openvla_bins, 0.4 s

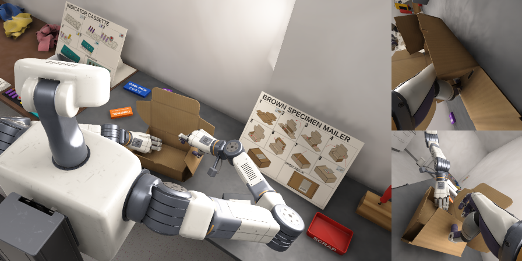R -32 67 1310, -43 26 86, -71 -68 -15, 27, tips 16 18 106, 16 76 107, 6 43 75, -10 41 66, -21 39 60. L -217 61 1453, 4 -3 100, -93 -36 3, 24, tips 15 -41 123, 22 -55 120, 4 -105 125, -13 -106 121, -28 -104 102. Base. Camera 1134, 6 -68 -73

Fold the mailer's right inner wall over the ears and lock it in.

189 148 111 141 102 133 74 128 127 128 128 128 128 128 128 128 128 128 128 128 128 128 128 128 128 128 128 128 26 128 128 128 128 128 128 128 128 128 128 128 128 128 128 128 128 128 128
